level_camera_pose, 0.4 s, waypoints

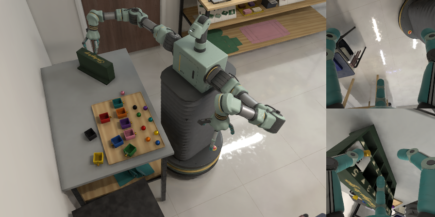R -493 1358 1595, -16 93 -34, 98 19 6, 68, tips 0 -42 147, 36 21 146, -36 21 147. L 263 1157 755, 0 100 0, -62 0 78, 142, tips 0 82 147, 71 -41 147, -71 -41 147. Base. Camera 1467, 1 79 62, 100 -1 0
R377840649484593466598519506068t500500500i500500500m500500500 L566789439500600500438500578142t500500500i500500500m500500500 B500500500

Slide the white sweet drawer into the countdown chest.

R376840648484593466598519506068i500499500
